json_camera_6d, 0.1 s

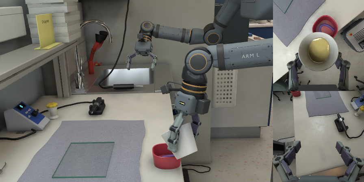R 17 -102 1355, -16 90 -40, -96 -4 28, 106. L 125 141 781, -14 95 26, 69 -9 71, 76. Camera 462, -5 -95 -30
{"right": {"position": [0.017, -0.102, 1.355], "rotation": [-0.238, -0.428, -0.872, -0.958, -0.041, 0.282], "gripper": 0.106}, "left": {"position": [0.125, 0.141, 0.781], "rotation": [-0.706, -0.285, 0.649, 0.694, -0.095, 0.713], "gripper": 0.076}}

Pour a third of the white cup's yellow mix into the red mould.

{"right": {"position": [0.017, -0.102, 1.355], "rotation": [-0.239, -0.429, -0.871, -0.958, -0.041, 0.282], "gripper": 0.106}, "left": {"position": [0.125, 0.141, 0.781], "rotation": [-0.705, -0.286, 0.649, 0.695, -0.095, 0.713], "gripper": 0.069}}
